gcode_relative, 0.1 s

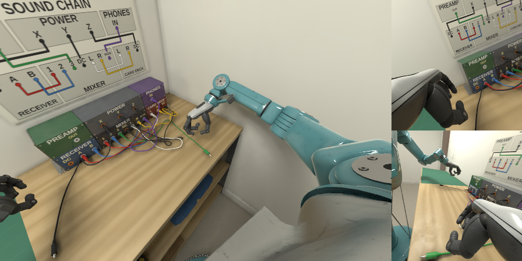R 481 -268 81, -42 27 -87, 41 91 8, 11, tips 17 29 106, 17 66 108, 6 44 74. L 525 242 119, 38 -28 -88, -90 -32 -29, 12, tips 17 -28 107, 17 -66 108, 6 -44 74. Base. Head -33 45. Camera 150 -44 510, 59 -39 -71, -55 -84 0

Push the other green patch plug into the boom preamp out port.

T1 G91 G1 X-2.6 Y-2.7 Z-4.9 A-0.8 B0.8 C6.2 S11.3
T2 G91 G1 X0.0 Y0.0 Z0.0 A0.0 B0.0 C0.0 S11.7
